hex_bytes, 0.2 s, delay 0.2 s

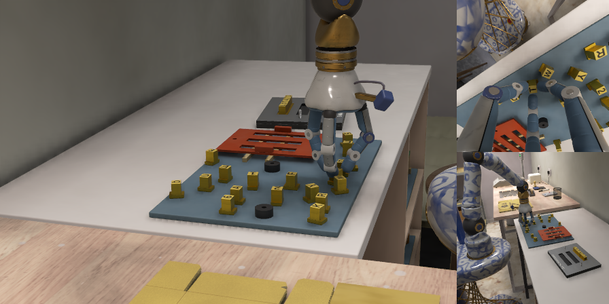R 150 356 1029, 0 100 0, -99 0 -16, 18, tips 0 -17 146, 15 8 146, -15 9 147. Base. Camera 395, -1 31 95, 100 3 0

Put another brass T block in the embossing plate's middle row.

8027FF808800800800FFF80081A7F47B97DE7DA8307E87E6800800800
